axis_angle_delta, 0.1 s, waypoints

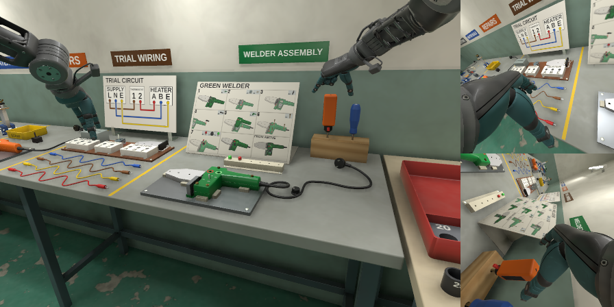R 309 -438 244, 54 -23 -81, 49 87 8, 71, tips 15 -12 123, 16 104 124, 6 43 75, -10 40 66. L 223 300 195, 5 -14 -99, -97 -25 -1, 96, tips 15 12 123, 21 -106 124, 4 -106 125, -13 -107 122. Base. Camera -571 6 399, 93 -10 -36, -13 -99 -4

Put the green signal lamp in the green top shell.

right position: -0.2 0.4 0.2; rotation: 0.65 -0.09 0.75 0.7; gripper: 6.6; thumb: 0.0 0.7 0.1; index: -0.1 -0.3 0.0; middle: 0.0 0.0 -0.1; ring: 0.0 0.0 0.0
left position: 0.0 0.0 0.1
base: 0.0 0.0 0.0
